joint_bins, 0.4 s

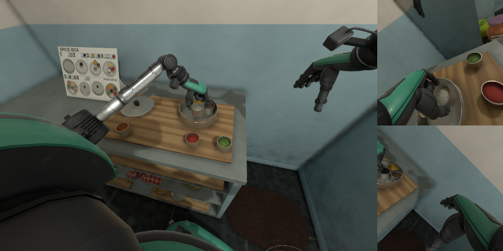R joints 101 39 -84 93 -104 67 -148, 581 -80 255, 0 0 -100, 91 42 0, 96, tips 15 -12 123, 21 106 124, 4 106 125, -13 107 122, -28 104 102. L joints 42 50 -25 94 79 -77 -34, 532 261 121, 0 0 -100, -59 81 0, 35, tips 15 -13 124, 14 -81 125, 6 -45 62, -10 -43 56, -22 -42 51. Torso joints 271. Base. Camera 114 42 505, 57 38 -73, 50 -86 -5

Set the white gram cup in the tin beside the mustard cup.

128 128 128 128 128 128 128 255 128 128 128 128 128 128 128 128 128 128 128 128 128 128 128 122 128 128 127 127 134 125 51 128 128 128 128 128 128 128 128 128 128 128 128 128 128 128 128 128 128 128
